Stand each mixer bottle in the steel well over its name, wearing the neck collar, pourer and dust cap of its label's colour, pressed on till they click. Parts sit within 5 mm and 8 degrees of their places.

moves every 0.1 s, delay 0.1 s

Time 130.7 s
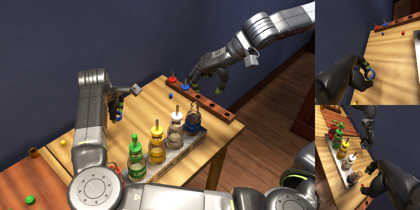C543 R543639420499600500403499526045t515517624i523576625m506577626r490540566l479539559e639593447 L472660415498600492489492401030t515477624i524431625m506432625r490459557l478459552e474618319

R543518533500512499500 L550473501496499500500
R544519533500512499500 L552476501496499500500r499498499
R544519533500512499500e547513501 L553479502496498500500e505482515
R543518533500512500500 L554482502496499500500e506481518
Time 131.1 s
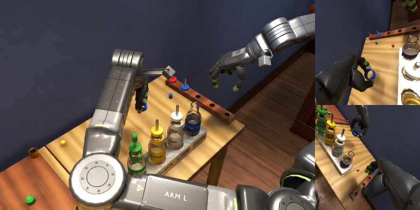C543 R561647433500600500409500542045t515517624i523576625m506577626r490540566l479539559e658600449 L493650416498599487492487401030t515477624i524431625m506432625r490457556l478458551e475612323

R543518533500511500500 L555484502496499500500
R543518533500510499500 L555486501497499500500
R542518533500509499500 L554488501497499500500
R540519531501508499500 L552490501498499499500
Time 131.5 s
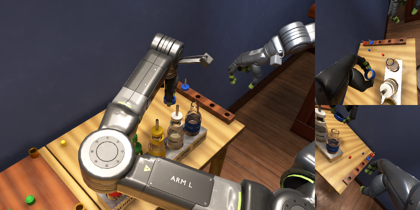C543 R579655447500600499417500555045t515517624i523576625m506577626r490540566l479539559e678608446 L516644416498598482493482402030t515477624i524431625m506432625r490457556l478458551e479605332

R536519527501507500500 L546494501498499499500e512486524
R526519519500505500500 L533501500
R515516511500503500500 L519507499499500500500
R505510503 L507508499
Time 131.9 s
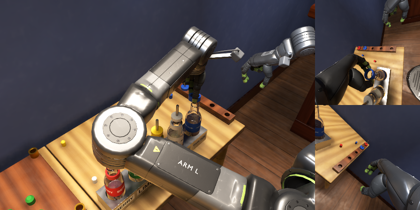C543 R590663456500600499421500561045t515517624i523576625m506577626r490540566l479539559e689614442 L530645416498598480494480402030t515477624i524431625m506432625r490457556l478458551e482601339

hold
hold
L500499498
hold
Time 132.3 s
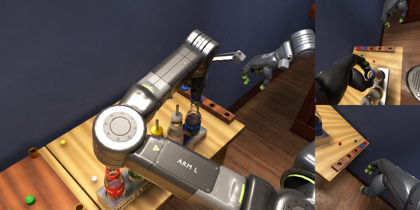C543 R590664456500600500421500561045t515517624i523576625m506577626r490540566l479539559e689614442 L531646416498598480494480402030t515477624i524431625m506432625r490457556l478458551e482602340

hold
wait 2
R499498499 L499499498
R498498498 L499499497
hold
